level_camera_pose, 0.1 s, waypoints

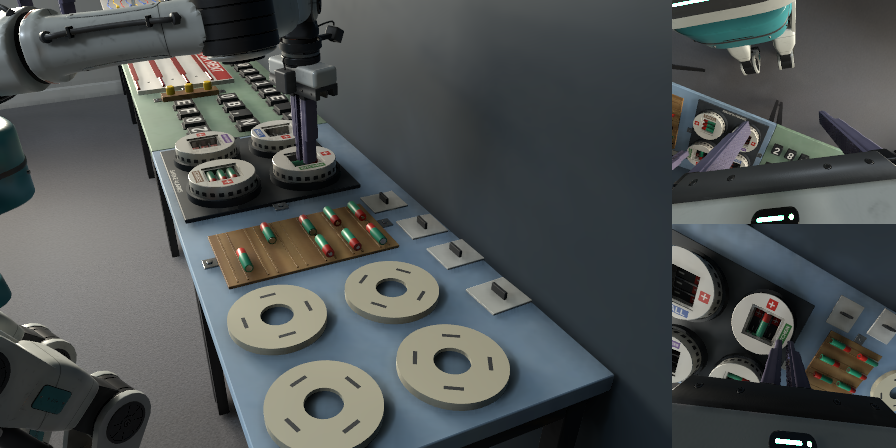R -62 416 959, 0 100 0, 65 0 -76, 8. L -525 198 1094, 0 100 0, -81 0 59, 128. Base. Camera 483, -1 51 86, 100 2 0
R484604490500600500565500424008 L369549523500600500419500559128 B500500500

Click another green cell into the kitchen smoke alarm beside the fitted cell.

R486604483500600500576500436025
